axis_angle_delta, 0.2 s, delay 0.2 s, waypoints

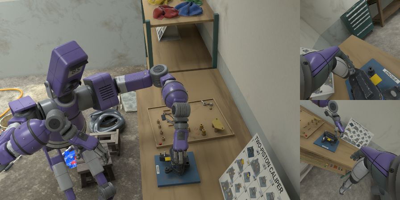R 481 -54 1089, 0 1 -100, 67 74 1, 96, tips 15 -12 123, 21 106 124, 4 106 125, -13 107 122. L 579 300 941, 5 -4 -100, -78 62 -6, 1, tips 21 -40 123, 24 -55 125, 5 -58 124, -10 -42 56. Base. Camera 1479 -371 2014, -71 43 -55, 56 83 -7

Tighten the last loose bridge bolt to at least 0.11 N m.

right position: 0.1 -0.1 0.0
left position: 0.2 0.0 0.1; rotation: -0.01 0.00 -1.00 31.8; gripper: 0.0; thumb: -1.1 -1.7 -0.8; index: -0.2 1.0 -0.5; middle: 0.1 0.7 -0.3; ring: 0.0 0.0 0.0
base: 0.0 0.0 0.0
